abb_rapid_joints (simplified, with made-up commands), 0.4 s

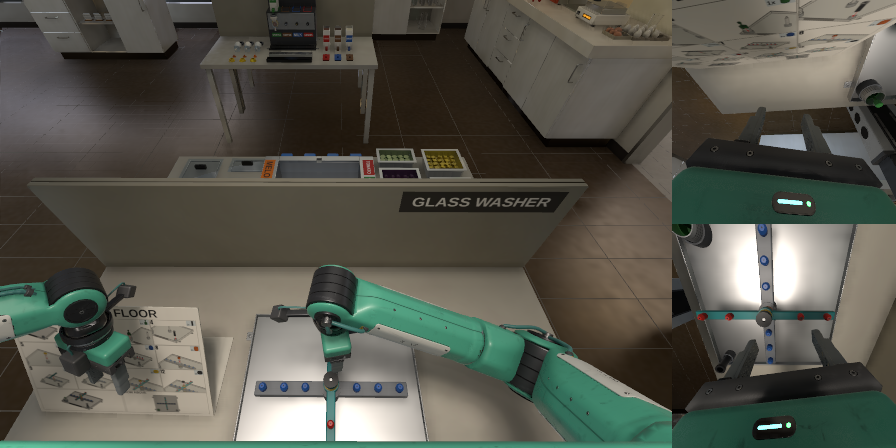R joints 35 15 -69 116 -140 111 160, 371 9 229, 0 0 -100, 98 18 0, 80. L joints 70 82 -105 126 76 -81 28, 299 428 239, -33 10 -94, -31 -95 0, 53. Torso joints 918. Base. Head 0 48. Camera 134 3 867, 67 0 -75, 0 -100 0
T_ROB_R: MoveAbsJ [34.7,15.4,-68.7,116.5,-139.5,110.8,160.3], v10, fine, tool0;
T_ROB_R: g_MoveTo 79.7;
T_ROB_L: MoveAbsJ [69.7,82.0,-105.2,125.5,76.0,-81.3,28.5], v10, fine, tool0;
T_ROB_L: g_MoveTo 53.2;
Set_torso [918.0];
Set_base [0.0,0.0,0.0];
Set_head [0.1,48.0];

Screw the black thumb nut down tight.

T_ROB_R: MoveAbsJ [37.7,14.2,-71.8,122.9,-135.3,115.0,169.1], v150, fine, tool0;
T_ROB_R: g_MoveTo 80.2;
T_ROB_L: MoveAbsJ [69.8,82.0,-105.2,125.6,76.1,-81.3,28.5], v10, fine, tool0;
